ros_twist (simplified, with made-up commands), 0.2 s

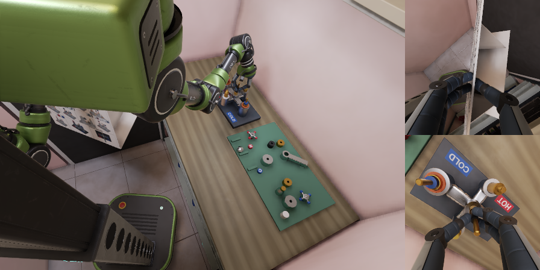R 615 -532 980, 0 10 -99, 29 95 10, 1, tips 0 -9 145, 12 8 146, -12 10 146. L 406 223 1072, -4 29 -96, 94 -32 -13, 0, tips 0 7 144, 12 -6 146, -12 -7 146. Base. Camera -175 -321 1671, 56 -4 -82, 5 -100 8

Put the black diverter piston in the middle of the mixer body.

right_twist: {linear: {x: 0.000, y: 0.000, z: -0.002}, angular: {x: 0.00, y: 0.00, z: 0.00}}
right_gripper: {position: 0.000}
right_thumb: {thumb_x: 0.000, thumb_y: 0.000, thumb_z: 0.000}
right_index: {index_x: 0.000, index_y: 0.006, index_z: 0.001}
right_middle: {middle_x: 0.000, middle_y: 0.000, middle_z: 0.000}
left_twist: {linear: {x: 0.000, y: 0.000, z: 0.000}, angular: {x: 0.00, y: 0.00, z: 0.00}}
left_gripper: {position: 0.000}
left_thumb: {thumb_x: 0.000, thumb_y: 0.000, thumb_z: 0.000}
left_index: {index_x: 0.000, index_y: 0.000, index_z: 0.000}
left_middle: {middle_x: 0.000, middle_y: 0.000, middle_z: 0.000}
cmd_vel: {linear: {x: 0.000, y: 0.000}, angular: {z: 0.00}}
